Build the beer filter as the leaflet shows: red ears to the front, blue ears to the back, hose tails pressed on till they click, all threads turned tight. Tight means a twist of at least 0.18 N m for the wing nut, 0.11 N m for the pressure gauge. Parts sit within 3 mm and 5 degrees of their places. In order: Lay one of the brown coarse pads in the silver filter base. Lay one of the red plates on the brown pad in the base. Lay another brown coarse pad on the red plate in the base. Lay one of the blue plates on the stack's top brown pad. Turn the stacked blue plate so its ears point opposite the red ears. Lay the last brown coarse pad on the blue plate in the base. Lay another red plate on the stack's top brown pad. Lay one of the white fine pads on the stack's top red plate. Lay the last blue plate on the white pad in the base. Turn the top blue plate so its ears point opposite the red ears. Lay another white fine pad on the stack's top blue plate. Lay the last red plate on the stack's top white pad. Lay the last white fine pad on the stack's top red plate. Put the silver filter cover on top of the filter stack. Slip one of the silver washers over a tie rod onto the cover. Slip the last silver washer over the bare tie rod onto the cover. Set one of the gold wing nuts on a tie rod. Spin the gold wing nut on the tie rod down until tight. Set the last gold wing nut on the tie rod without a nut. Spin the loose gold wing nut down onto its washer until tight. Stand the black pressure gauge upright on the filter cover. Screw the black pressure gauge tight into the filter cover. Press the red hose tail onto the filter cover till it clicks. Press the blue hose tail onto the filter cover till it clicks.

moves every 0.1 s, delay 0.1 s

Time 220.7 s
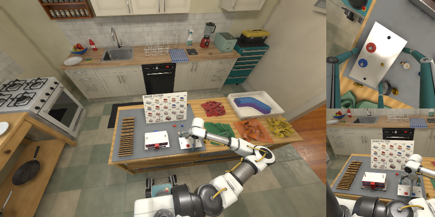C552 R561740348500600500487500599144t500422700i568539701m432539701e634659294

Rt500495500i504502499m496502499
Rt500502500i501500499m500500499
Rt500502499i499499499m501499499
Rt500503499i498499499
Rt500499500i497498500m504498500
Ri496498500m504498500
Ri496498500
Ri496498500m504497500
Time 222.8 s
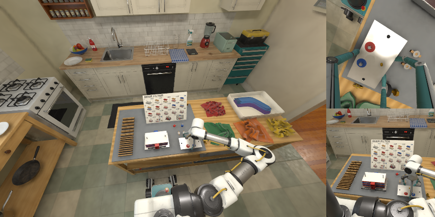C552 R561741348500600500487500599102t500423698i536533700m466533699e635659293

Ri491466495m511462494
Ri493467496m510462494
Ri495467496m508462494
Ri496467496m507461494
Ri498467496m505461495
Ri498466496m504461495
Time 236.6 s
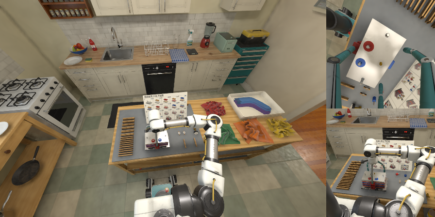C552 R487720352500600502489498599162t500407699i574542699m427543700e578648339

R499484499t500504500
R501474499t500506500i495497500m504497500
R503466499t500510500i490494500m509494500
R509465501t500513500i489494500m510494500
R517469503t500513500i489494500m510494500
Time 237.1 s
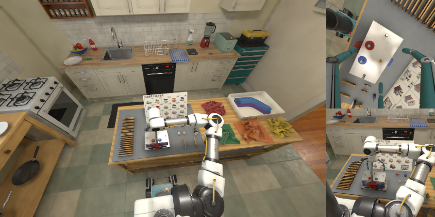C552 R488712352500600503489497599144t500417699i566538699m433539700e579643338

R524476505t500513500i489494500m510494500
R529485507t500513500i489494500m510494500
R532491508t500513500i489494500m510494500
R533497508t500513500i489494500m510494500
R534501508499499499500t500513500i489494500m510494500
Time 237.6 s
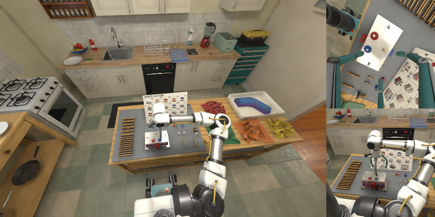C552 R497705355500600502489497599105t500439699i549529699m449530700e588641335

R534504508t500512500i489494500m510494500e529505487
R534507508t500512500i490494500m510494500e530506486
R534510508t500512500i490494500m510494500e530507485
R534513507t500512500i490494500m510494500
R534515508t500512500i490494500m510494500
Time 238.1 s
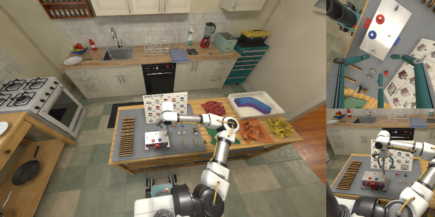C552 R511707359500600502488499599067t500459699i533519699m464520700e599643330

R534518508t500512500i490494500m511494500
R534521508499500500500t500512500i490494500m511494500
R534523508t500512500i491495500m511494500
R534525508t500505500i496498500m504497500
R534529508t500500501i499500500
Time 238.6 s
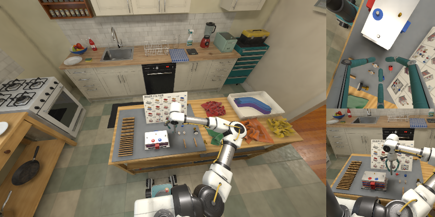C552 R524715362500600501488499599030t500479699i518511699m481511700e608649324

R534533508t500507498i490494497m510494497
R533535507500499499500t500502500i499499500m502499500e522515482
R529533507t500508498i492495498m509495498
R522526505t500497501i505503502m496502502
R514517503500500500500m497502501
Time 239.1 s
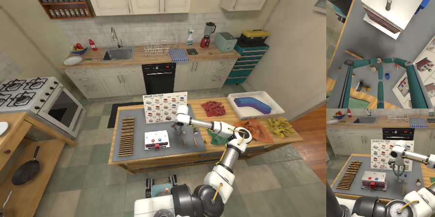C552 R537728366500600500487500599016t500484698i512507698m487507698e615655318

R507509501t500496501
hold
hold
hold
hold
